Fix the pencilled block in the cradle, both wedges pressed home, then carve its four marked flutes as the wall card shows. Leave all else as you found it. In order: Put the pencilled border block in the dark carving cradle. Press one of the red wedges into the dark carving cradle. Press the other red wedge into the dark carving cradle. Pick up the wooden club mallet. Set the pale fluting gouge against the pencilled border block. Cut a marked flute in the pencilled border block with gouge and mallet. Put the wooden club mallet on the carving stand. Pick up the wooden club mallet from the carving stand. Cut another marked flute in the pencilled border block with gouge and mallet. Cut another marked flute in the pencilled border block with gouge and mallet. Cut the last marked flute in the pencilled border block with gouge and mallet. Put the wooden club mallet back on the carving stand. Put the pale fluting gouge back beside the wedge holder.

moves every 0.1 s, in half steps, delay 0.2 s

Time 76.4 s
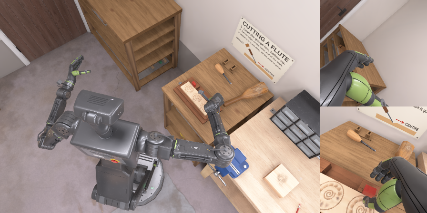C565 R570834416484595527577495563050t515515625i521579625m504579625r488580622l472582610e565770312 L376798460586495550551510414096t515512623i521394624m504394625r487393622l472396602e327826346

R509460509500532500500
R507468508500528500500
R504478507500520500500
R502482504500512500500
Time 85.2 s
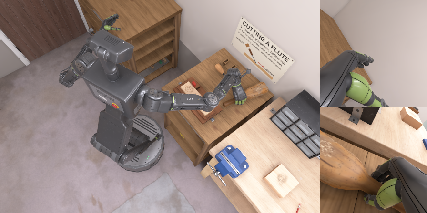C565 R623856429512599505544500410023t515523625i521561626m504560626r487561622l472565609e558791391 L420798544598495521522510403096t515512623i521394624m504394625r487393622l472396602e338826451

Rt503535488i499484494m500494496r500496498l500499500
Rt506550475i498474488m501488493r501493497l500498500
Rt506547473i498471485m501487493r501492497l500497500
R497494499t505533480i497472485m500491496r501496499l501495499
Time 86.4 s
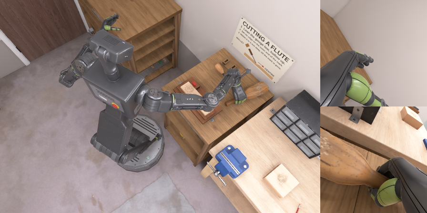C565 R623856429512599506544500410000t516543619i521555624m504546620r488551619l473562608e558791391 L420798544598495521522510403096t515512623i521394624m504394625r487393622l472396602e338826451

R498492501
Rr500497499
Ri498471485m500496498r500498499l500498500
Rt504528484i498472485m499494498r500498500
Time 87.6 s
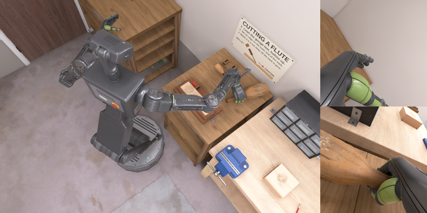C565 R623854429516598508543500410000t516545620i521551625m505543621r488546619l473558609e559790388 L420798544598495521522510403096t515512623i521394624m504394625r487393622l472396602e338826451

R495450496513500473500r501498499l500499500
R490438494513500473500m500494497l500499500
R486430491514500472500e504470448
R485428490514500472500m500494496l501498500
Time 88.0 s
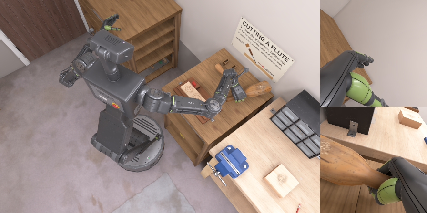C565 R623847429531594514544499410000t516545620i521551625m505543621r489544619l473556609e560788379 L420798544598495521522510403096t515512623i521394624m504394625r487393622l472396602e338826451

R483428489513498473500
R479430491512496475500
R474434498511492478500
R465438507509484484500i496468480r500501500l500499500
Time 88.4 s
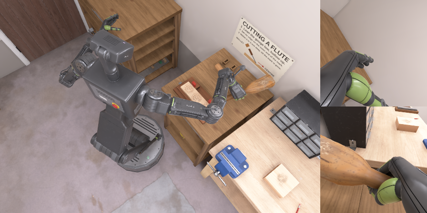C565 R622833427547585523544500410000t515545620i521550625m505542621r489543618l473554609e560782369 L420798544598495521522510403096t515512623i521394624m504394625r487393622l472396602e338826451

R453440518508474489500
R446444527507468492500
R442446531506462494500l501499500
R441448534504460495500
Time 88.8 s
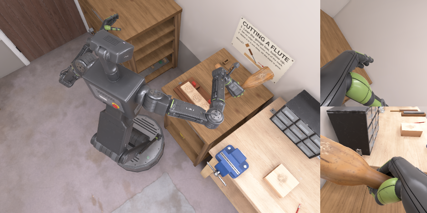C565 R615821429552579534554501416000t515545620i521550625m505542621r489544618l472553609e559778360 L420798544598495521522510403096t515512623i521394624m504394625r487393622l472396602e338826451

R441448534503462496500
R441450534504462498500
R443450533505462497500t505533481l500499500
R446452531505464497500
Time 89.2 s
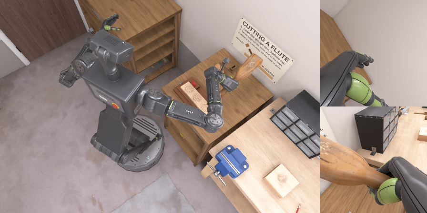C565 R603811437541577548575501434000t515545620i521550625m505542621r489544618l473552609e557773354 L420798544598495521522510403096t515512623i521394624m504394625r487393622l472396602e338826451

R445450532505462497500i496467479l501498499
R443450533505462497500
R441452534506462499500
R441456534506462499500
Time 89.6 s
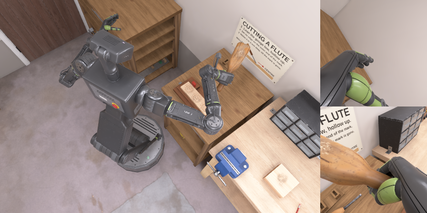C565 R591802444526576559590502457000t515544621i521550625m505542621r489544618l473551609e556770350 L420798544598495521522510403096t515512623i521394624m504394625r487393622l472396602e338827451

R444460535506462499500
R446468534506462499500
R446470534506462499500
R444472535506462499500
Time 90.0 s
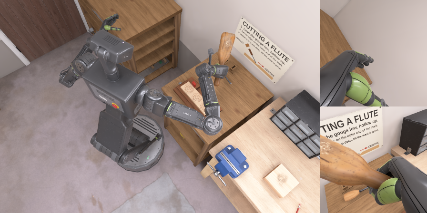C565 R578793452509575566599503484000t515544621i521550625m505542621r489544618l473550608e555769349 L420798544598495521522510403096t515512623i521394624m504394625r487393622l472396602e338827451

R442470536506460499500
R442472536506460499500
R443470538506460499500
R443470538506462499500e509498518
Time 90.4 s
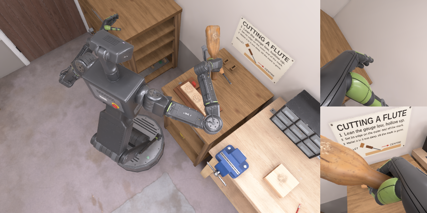C565 R566788460490574567599502513000t515544621i521550625m505542621r489544618l473550608e556769350 L420798544598495521522510403096t515512623i521394624m504394625r487393622l472396602e338827451

R443470538507462501500e509498520
R443472538507462501500e509502525
R449476532505466502500
R460476526505472502500t505532481i496466478
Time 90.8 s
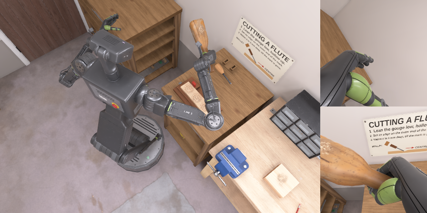C565 R553783468471572563591501541000t515544621i521550625m505542621r489544618l473550608e558769355 L420798544598495521522510403096t515512623i521394624m504394625r487393622l472396602e338826451

R471482518504480500500
R481486510504486500500
R488490502
R495492498
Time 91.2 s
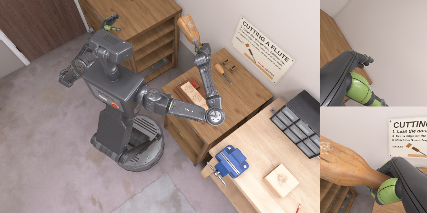C565 R544780475459572556581500559000t515544621i521550625m505542621r489544618l473550608e560770361 L420798545598495521522510403096t515512623i521394624m504394625r487393622l472396602e338826451

R498494496505500504500
hold
hold
hold
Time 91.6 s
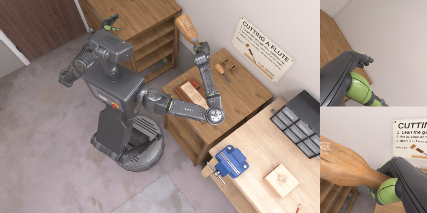C565 R542779475457571555579500562000t515544621i521550625m505542621r489544618l473550608e560771362 L420798544598495521522510403096t515512623i521394624m504394625r487393622l472396602e338826451

hold
R499496498
R498498496
hold
hold
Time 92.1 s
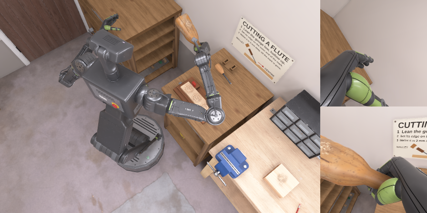C565 R542779475456571555579500562000t515544621i521550625m505542621r489544618l473550608e560771361 L420798545598495521522510403096t515512623i521394624m504394625r487393622l472396602e338826451

hold
B500500499
B500499494
B501498487
B502498479
R501494497 B502497472
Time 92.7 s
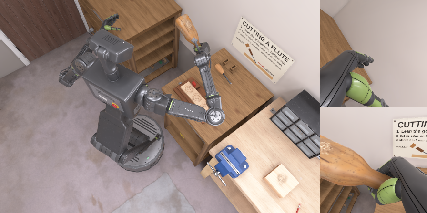C565 R543780474457571556579500561000t515544621i521550625m505542621r489544618l473550608e559771360 L421798545598495521521510403096t515512623i521394624m504394625r487393622l472396602e338826451

Ri496465477 B502496466
B503495460
B503494454
B504493448
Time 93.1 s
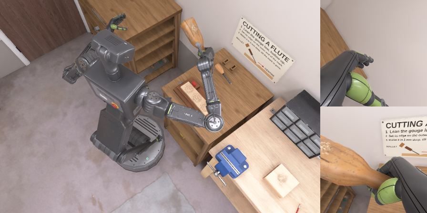C565 R550780466461571559584500555000t515544621i521550625m505542620r489544618l473550608e557771350 L434798545599495513514510401096t515512623i521394624m504394625r487393622l472396602e344826458

B504493442
B504493437
B504492433
B505491428
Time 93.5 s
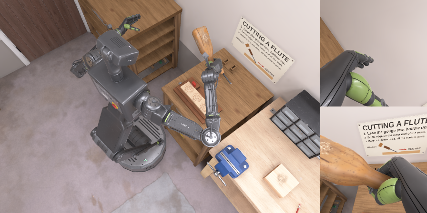C565 R561780446471571564591500541000t515544621i521550625m505542620r489544618l473550608e551771332 L459798543600495498498510401096t515512623i521394624m504394625r487393622l472396602e357826471

B505491425
B505490423
B505490419
B505489416
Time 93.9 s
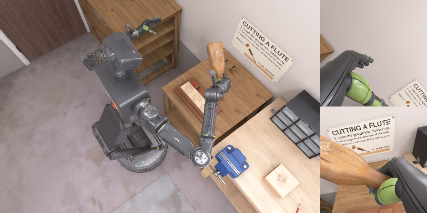C565 R571780418485571569598500521000t515544621i521550625m505542620r489544618l473550608e537771308 L492798533597495477477510403096t515512623i521394624m504394625r487393622l472396602e377826484

Rt505531482i496464476 B505490415
B506490416
B506489415
B505489415
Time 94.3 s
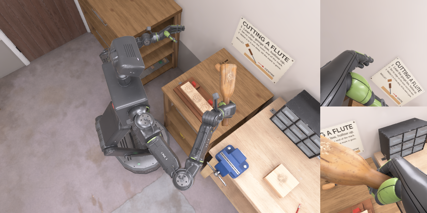C565 R576780382502571571600500497000t515544621i521550625m505542620r489544618l473550608e516771284 L527798514588495454454510412096t515512623i521394624m504394625r487393622l472396602e403826494

B505490416
B505490417
B505490420
B505490423
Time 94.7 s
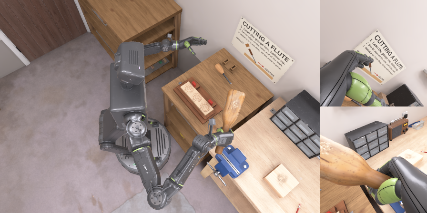C565 R571780345520571568596500471000t515544621i521550625m505542620r489544618l473550608e488771265 L557798485574495433433510426096t515512623i521394624m504394625r487393622l472396602e433826498

B505491425
B505491429
B505492433
B504492438
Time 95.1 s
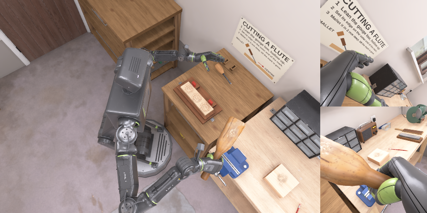C565 R558780314535571561587500450000t515544621i521550625m505542620r489544618l473550608e459771255 L577798453556495417418510444096t515512623i521394624m504394625r487393622l472396602e459826494

B504493442
B503494448
B503495454
B503495461
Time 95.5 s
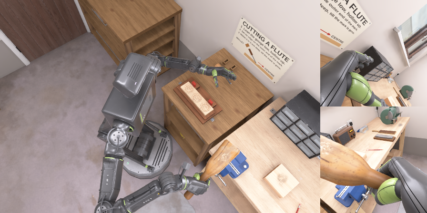C565 R543780291546571554575500434000t515544621i521550625m505542620r489544618l473550608e434771252 L588798424539495408409510460096t515512623i521394624m504394625r487393622l472396602e480826487

B503496467
B502497473
B501498480
B501498487
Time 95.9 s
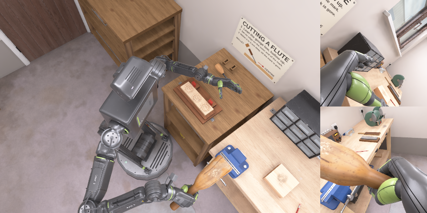C565 R531780278552571547567500426000t515544621i521550625m505542620r489544618l473550608e418771253 L592798404528495404405510472096t515512623i521394624m504394625r487393622l472396602e493826480

hold
hold
hold
hold
